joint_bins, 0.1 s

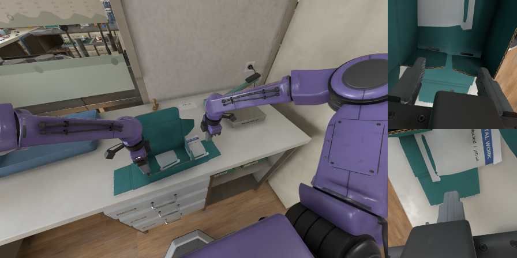R joints 141 36 28 109 -40 -63 -32, 493 -225 98, 7 3 -100, 100 1 7, 0. L joints 139 8 33 104 -20 -56 -24, 466 83 83, -1 0 -100, -100 -6 1, 78. Torso joints 780. Base. Camera 122 -26 597, 65 -22 -72, -32 -95 0

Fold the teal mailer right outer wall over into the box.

120 131 125 123 124 131 119 2 128 128 128 128 128 128 128 213 128 128 128 128
